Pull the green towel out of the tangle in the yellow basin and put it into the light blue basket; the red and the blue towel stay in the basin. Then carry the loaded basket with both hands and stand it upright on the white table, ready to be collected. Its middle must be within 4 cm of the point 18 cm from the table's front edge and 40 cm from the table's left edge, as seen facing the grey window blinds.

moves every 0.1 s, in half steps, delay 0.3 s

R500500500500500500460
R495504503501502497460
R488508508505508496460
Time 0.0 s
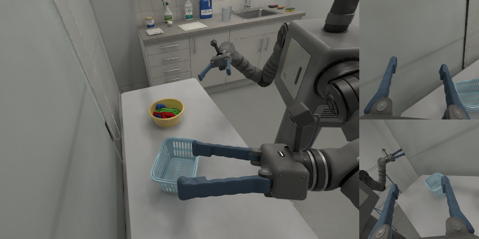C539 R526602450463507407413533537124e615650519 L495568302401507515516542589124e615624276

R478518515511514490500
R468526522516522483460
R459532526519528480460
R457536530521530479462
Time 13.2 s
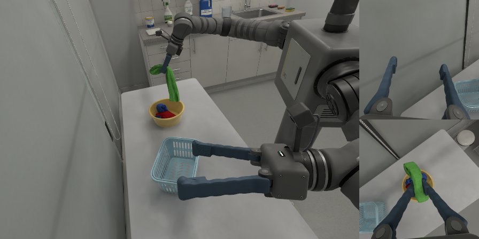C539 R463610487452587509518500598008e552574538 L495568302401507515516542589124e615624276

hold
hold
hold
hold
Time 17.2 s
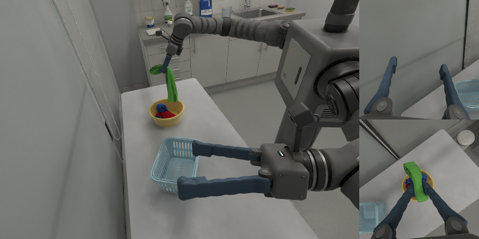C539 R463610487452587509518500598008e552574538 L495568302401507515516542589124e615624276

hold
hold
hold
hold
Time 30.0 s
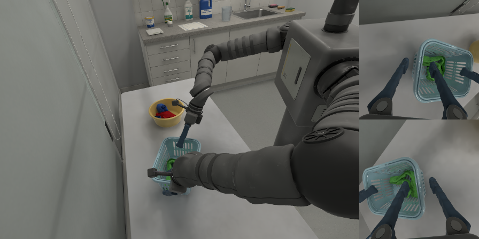C539 R484663405461589478519531593060e531598500 L473663352464586537519468593060e541550285

R500502500500500500460 L500500500500500500460
R500500500500500500460 L500500500500500500460
R500500500500500500460 L500500500500500500460
L500500500500500500460
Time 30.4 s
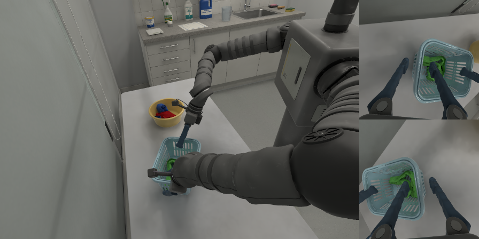C539 R484663405461589478519531593060e531598500 L473663352464586537519468593060e541551285

R500500500500500500460 L500500500500500500466
R500500500500500500472
hold
hold
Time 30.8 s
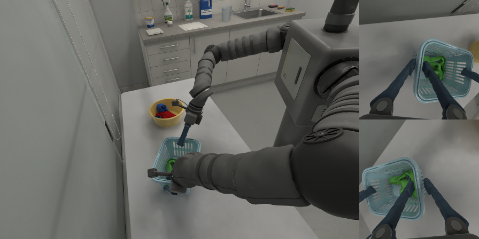C539 R484663405461589478519531593028e531598500 L473663352464586537519468593020e541551285

hold
hold
R500498500 L500498500
R500486500 L500486500
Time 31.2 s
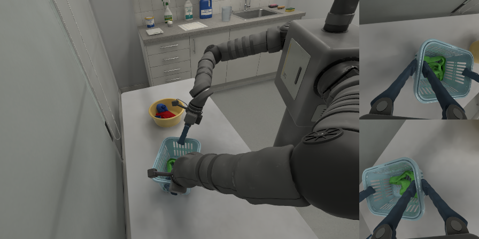C539 R484663405461589478519531593009e531598500 L473663352464586537518467593010e541551285

R500472500 L500472500
R500456500 L500456500
R500450500 L500450500
R500454500 L500454500
R500464500 L500464500
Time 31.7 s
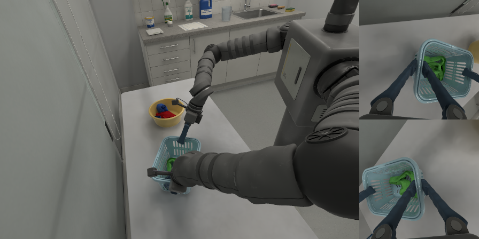C539 R484661405460589478519532593009e531597500 L473661352464585537518467593010e542550284

R500480500 L500480500
R500490500 L498490501
hold
hold
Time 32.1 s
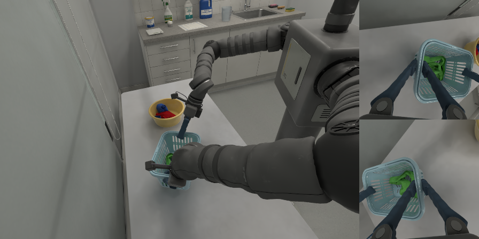C539 R484654405460589478519532593009e530592501 L473654352464586537518467593010e545546283

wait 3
R504500498 L504498498
R521496492502500499500 L517494494500502500500
R542490486502502499500 L536490487500504500500
R573484476502506499500e490480485 L561484479500506500500
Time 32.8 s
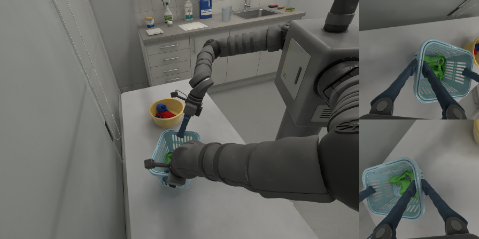C539 R484652405460589478519531593009e530591501 L473652352464585538519467593010e546545282

R598484468502506499500e482460473 L584484471500508500500
R615486462502508499500e476444460 L599486465499508498500
R623492460501508497500e473428444 L605492465497508499500
R622498463501508497500e475430430 L605498465497510499500e607532441
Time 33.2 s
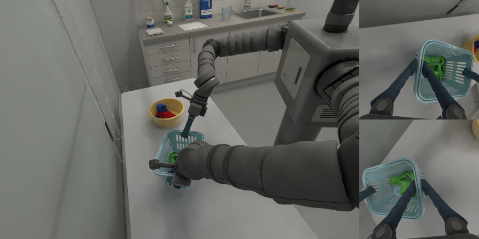C539 R489651403460589478520532593009e529590499 L477650350465585538520467592010e551545278

R620504464503508496500e477432416 L604506467500510500500e597514457
R620512464503508496500e481436400 L602512468500510500500e581478479
R619518462501508497500e487442386 L602518468500508500500e561446497
R611526464501506497500e494460383 L598524468499508498500
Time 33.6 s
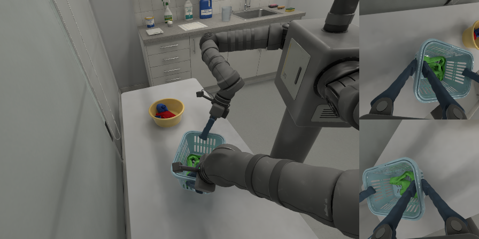C539 R512648396458589481526532591009e525579490 L497648344467586540526468591010e569549267

R600534467501506497500e500490389 L588532471499506498500
R573544476 L565542478
R548550484 L544550485497504499500
R524548490 L522548491
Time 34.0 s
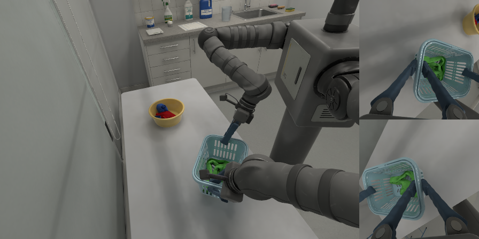C539 R534651390457589483531532590009e522569471 L516651339469585542531467589010e582543266

R511542495 L511542495
R504528498 L505528496
L502514499
R500504500504500498500
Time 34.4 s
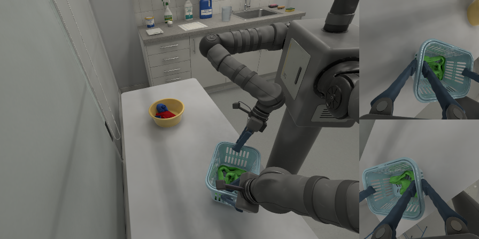C539 R544658387457589484533532589009e523573459 L525658336470585543533467588010e584545264

hold
R500500500
hold
R500500500501500502540 L499500498500500500540
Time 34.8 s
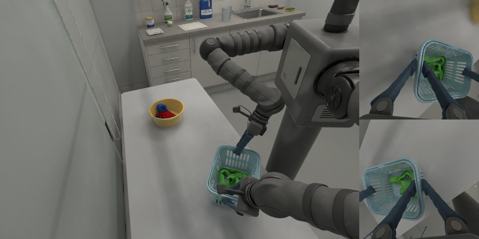C539 R545663387458589484533532589009e523576458 L525663336471586543533467589010e584549263

R500500500501500502540 L499500498500500500540
R500500500500500500540 L499500498500500500540
R500500500502500499540 L500500500498500501540
R500500500502500499540 L500500500498500501540
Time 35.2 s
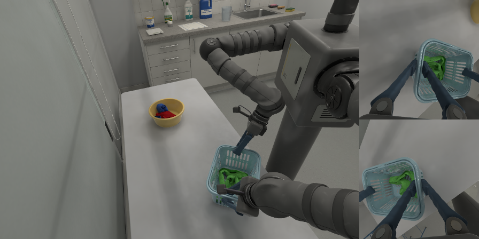C539 R545663387458589484533531589009e523576458 L525663336471586543533467588010e584549263

R500500500502500499540 L500500500500500500530
R498500501500500500500
hold
R500500500
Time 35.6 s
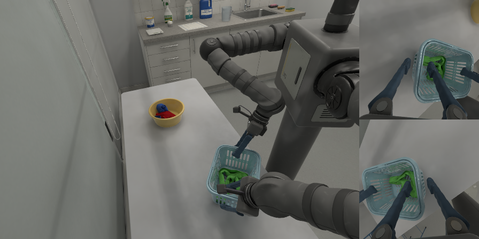C539 R545663387458589485533531589049e523576458 L526663336471586542533467589050e584549263

hold
R502494499 L500494500
R503478501 L501476497
R504454503 L501454497
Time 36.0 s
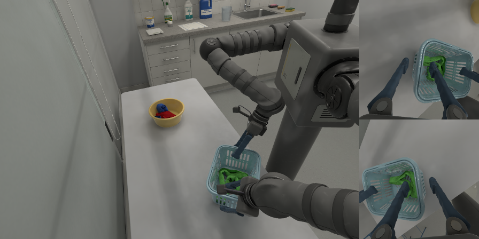C539 R544663387458589484533531589060e523576458 L525663336471586543533467588060e584549263

R506426504 L502426495
R508406503 L504406494e528390540
R510398502 L505398491e563414529
R508406503 L506404495e586452512
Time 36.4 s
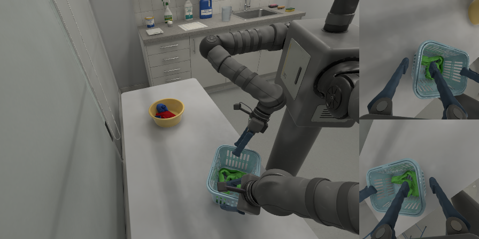C539 R545658387458589484533531589060e523573458 L526658336471586543533467588060e584544265

R505426502 L505426497e577478503
R503450501 L504450500e554492501
R503474501 L502474499e529500499
Le513502498
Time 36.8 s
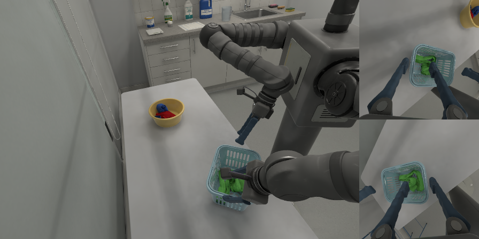C539 R546640387458589484533531589060e523562460 L526640334471586542533468589060e593527271

hold
hold
hold
hold
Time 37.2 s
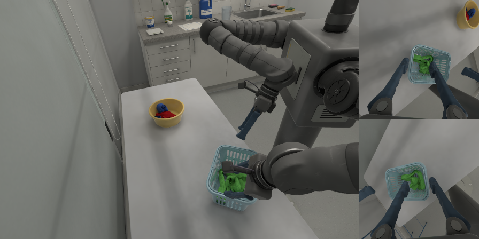C539 R547636388458589484533531589060e524558461 L527635334471586543533467589060e600526271

hold
hold
hold
hold
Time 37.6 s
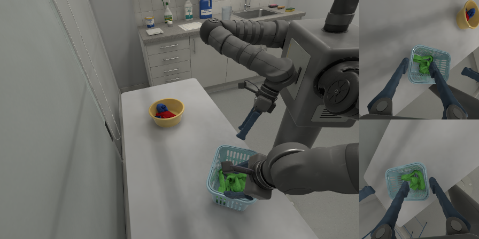C539 R547636388458589484533531589060e524558461 L527635334471586543533467588060e600526271

hold
hold
hold
hold
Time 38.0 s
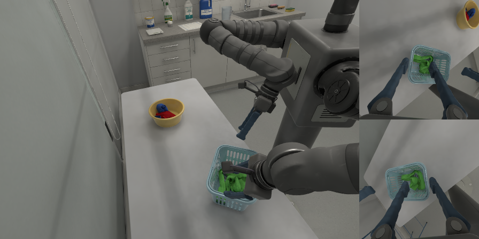C539 R547636388458589484533531589060e524558461 L527635334471586543533467588060e600526271

done
